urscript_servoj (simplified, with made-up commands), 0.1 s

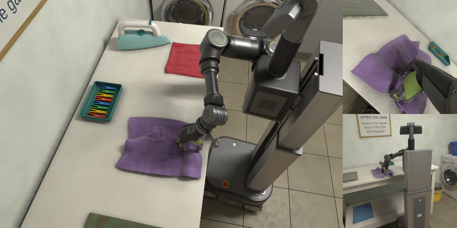R joints 108 -13 87 99 79 81 -75, 281 268 651, -19 7 -98, 96 21 -17, 50, tips 16 17 114, 26 83 114, 7 83 114, -12 46 64, -26 44 58. Torso joints 686. Camera 191 685 1560, 20 -51 -84, -95 -32 -3
servoj([1.8900, -0.2260, 1.5252, 1.7337, 1.3738, 1.4087, -1.3035])
rq_move(101)
set_thumb([0.016, 0.017, 0.114])
set_index([0.026, 0.083, 0.114])
set_middle([0.007, 0.083, 0.114])
set_ring([-0.012, 0.046, 0.064])
set_little([-0.026, 0.044, 0.058])
set_torso([0.686])

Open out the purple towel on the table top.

servoj([1.9056, -0.2172, 1.5546, 1.7321, 1.3953, 1.4291, -1.3187])
rq_move(102)
set_thumb([0.016, 0.016, 0.114])
set_index([0.025, 0.083, 0.114])
